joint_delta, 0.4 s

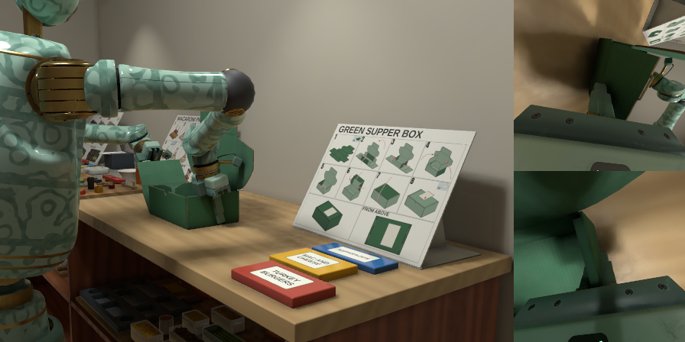R joints 102 21 -115 100 93 -76 109, 515 -82 20, 24 -1 -97, -4 -100 0, 9. L joints 64 57 -62 86 148 -81 33, 510 224 85, -4 -81 -59, -2 -59 81, 0. Torso joints 268. Base. Camera -249 -1223 327, 61 78 -13, 79 -62 0

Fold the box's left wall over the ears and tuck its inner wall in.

R494494495495490501508491 L503498500499501498504500 B500500500
